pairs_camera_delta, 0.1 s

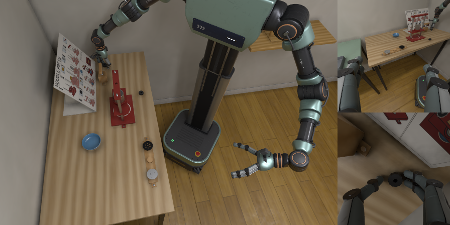R -441 -329 1534, -5 54 84, -77 -56 31, 44, tips 0 -32 146, 12 30 147, -12 30 146. L 289 201 956, -91 5 40, 23 -74 63, 126, tips 0 75 145, 12 -74 147, -12 -74 147. Base. Camera 1152, 5 -54 -84

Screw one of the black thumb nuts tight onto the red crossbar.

R: position x=+0 y=-1 z=+0 rotation rx=+0.0 ry=+0.0 rz=+0.1 grip=-6 thumb thumb_x=+0 thumb_y=+5 thumb_z=+0 index index_x=+0 index_y=-5 index_z=+0 middle middle_x=+0 middle_y=-4 middle_z=+0 | L: position x=+0 y=+0 z=+0 rotation rx=+0.0 ry=-0.1 rz=+0.1 | base forward=+0 left=+0 turn_left=+0.0
